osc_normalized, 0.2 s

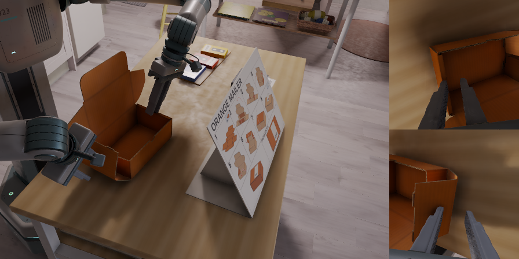R 621 -174 92, -26 43 -87, 15 -87 -47, 40. L 577 105 99, -13 -35 -93, 16 -93 33, 23. Base. Camera 1172 -490 768, -44 60 -67, 78 63 6

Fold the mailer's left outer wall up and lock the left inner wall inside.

[-0.011, 0.105, 0.070, -0.019, -0.009, 0.001, 0.11, 0.002, 0.005, -0.002, 0.000, 0.000, 0.000, 0.63, 0.000, 0.002, 0.001]
